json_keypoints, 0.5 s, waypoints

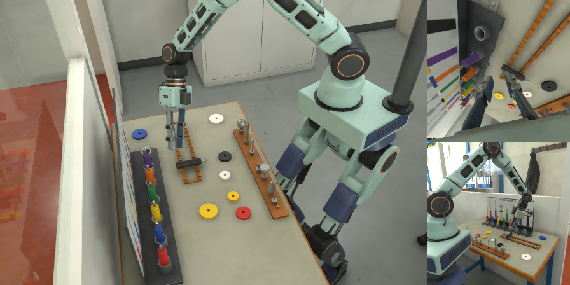R 497 -236 105, 32 37 -87, -86 -27 -43, 31. Base. Camera 891 630 946, -39 -63 -67, -83 56 -4
{"arm": {"points": [458.3, -281.1, 209.0, 518.6, -229.5, 115.5, 475.0, -243.3, 93.6]}, "base": [0.0, 0.0, 0.000]}

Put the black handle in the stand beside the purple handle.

{"arm": {"points": [424.8, -221.3, 206.6, 478.2, -193.0, 99.9, 446.2, -229.8, 86.2]}, "base": [-0.1, -0.1, 0.000]}
